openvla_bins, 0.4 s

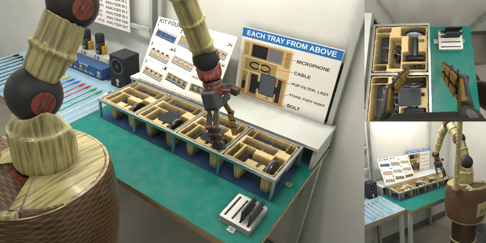R 149 55 1208, 27 91 31, -59 41 -70, 94. Base. Camera 825, 4 -85 -52

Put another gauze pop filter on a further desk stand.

140 178 83 77 164 70 182 128 128 128
